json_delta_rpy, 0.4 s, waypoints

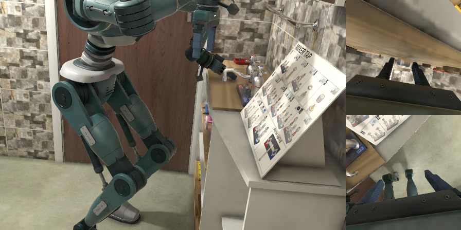R 397 -125 968, 0 0 -100, 0 -100 0, 110. L 373 360 770, 68 56 -48, -64 77 0, 48. Base. Camera 751 -1166 1204, -36 85 -38, 91 41 7

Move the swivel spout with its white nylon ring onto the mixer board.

{"left": {"position": {"x": 7.6, "y": -12.2, "z": 78.8}, "rotation": {"roll": -1.9, "pitch": 2.2, "yaw": 8.0}}, "base": {"forward": -0.1, "left": 0.0, "turn_left": 0.0}}
